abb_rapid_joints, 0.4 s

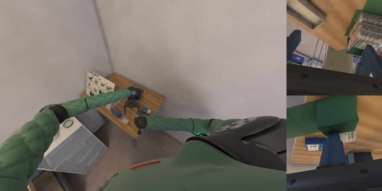R joints 14 42 -59 128 0 -92 84, 516 -170 920, 51 -18 -84, 33 94 0, 0. L joints 64 12 -96 85 89 -96 -124, 594 -110 938, -46 21 -86, -36 -93 -4, 110. Torso joints 942. Base. Camera 135 -33 1699, 61 -25 -75, -38 -93 0
T_ROB_R: MoveAbsJ [13.6,42.2,-59.4,127.6,-0.3,-92.2,83.8], vmax, fine, tool0;
T_ROB_R: g_MoveTo 0.0;
T_ROB_L: MoveAbsJ [63.7,11.6,-96.4,85.2,88.6,-95.5,-123.9], vmax, fine, tool0;
T_ROB_L: g_MoveTo 110.0;
Set_torso [942.4];
Set_base [0.0,0.0,0.0];

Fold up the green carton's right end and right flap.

T_ROB_R: MoveAbsJ [13.5,42.2,-59.5,127.3,-0.2,-92.0,83.8], vmax, fine, tool0;
T_ROB_R: g_MoveTo 0.5;
T_ROB_L: MoveAbsJ [65.8,11.3,-97.5,86.4,78.1,-87.2,-122.2], vmax, fine, tool0;
Set_torso [941.2];
Set_base [0.1,0.2,0.0];
